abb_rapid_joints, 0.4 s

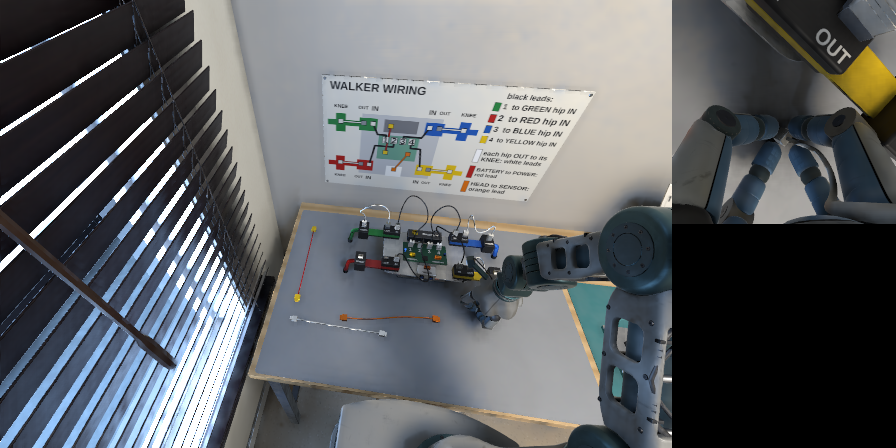R joints 77 -84 38 121 2 9 98, 476 -130 23, 21 -2 -98, -3 -100 1, 21, tips 0 -20 157, 19 0 158, 0 20 157, -17 0 158. Torso joints 578. Base. Camera 17 178 806, 65 13 -75, 19 -98 0
MoveAbsJ [76.8,-83.7,37.9,120.9,2.4,9.5,97.7], vmax, fine, tool0;
g_MoveTo 21.3;
Set_thumb [0.0,-20.2,157.3];
Set_index [19.0,0.0,158.1];
Set_middle [0.0,20.1,157.4];
Set_ring [-17.1,0.0,157.6];
Set_torso [577.9];
Set_base [0.0,0.0,0.0];

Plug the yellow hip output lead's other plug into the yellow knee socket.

MoveAbsJ [77.1,-83.2,38.0,120.7,1.8,9.7,97.3], vmax, fine, tool0;
g_MoveTo 21.1;
Set_thumb [0.0,-20.4,157.6];
Set_index [11.6,0.0,158.2];
Set_middle [0.0,20.3,157.0];
Set_ring [-10.0,0.0,157.7];
